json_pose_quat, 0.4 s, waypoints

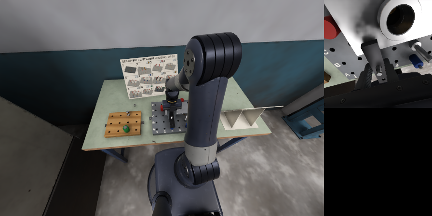R 365 55 84, -32 0 -95, 0 -100 0, 30. Base. Head -5 55. Camera 13 148 695, 57 -5 -82, -8 -100 0
{"arm": {"position": [0.365, 0.055, 0.084], "rotation": [0.001, 0.987, 0.000, -0.161], "gripper": 0.030}, "base": [0.000, 0.000, 0.000], "head": [-0.084, 0.960]}

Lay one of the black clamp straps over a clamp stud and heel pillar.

{"arm": {"position": [0.365, 0.055, 0.083], "gripper": 0.043}}
